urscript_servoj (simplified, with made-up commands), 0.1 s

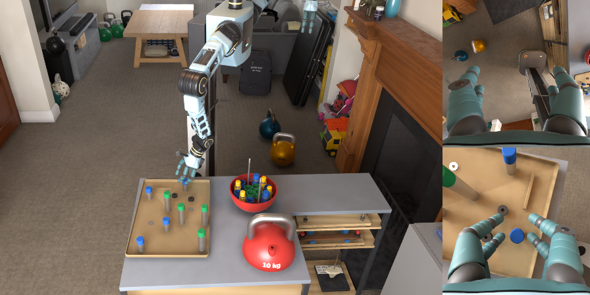R joints -35 74 -54 98 30 -46 -68, -46 -468 84, -41 -27 -87, -54 84 0, 38, tips 19 -27 131, 19 27 131, -19 27 131, -19 -28 131. L joints 150 67 -124 119 119 -99 138, 366 272 606, 0 0 -100, 0 -100 0, 112, tips 19 66 131, 19 -66 131, -19 -66 131, -19 66 131. Torso joints 872. Base. Camera 504 -1710 1158, -24 80 -56, 96 30 2
right: servoj([-0.6056, 1.2888, -0.9395, 1.7172, 0.5262, -0.8112, -1.1845])
right: rq_move(168)
right: set_thumb([0.019, -0.027, 0.131])
right: set_index([0.019, 0.027, 0.131])
right: set_middle([-0.019, 0.027, 0.131])
right: set_ring([-0.019, -0.028, 0.131])
left: servoj([2.6194, 1.1624, -2.1694, 2.0840, 2.0856, -1.7299, 2.4130])
left: rq_move(0)
left: set_thumb([0.019, 0.066, 0.131])
left: set_index([0.019, -0.066, 0.131])
left: set_middle([-0.019, -0.066, 0.131])
left: set_ring([-0.019, 0.066, 0.131])
set_torso([0.872])
set_base([0.000, 0.000, 0.0000])

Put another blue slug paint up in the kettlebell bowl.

right: servoj([-0.5781, 1.2200, -0.9437, 1.6384, 0.5189, -0.8072, -1.2233])
right: rq_move(169)
set_base([0.000, 0.000, -0.0004])
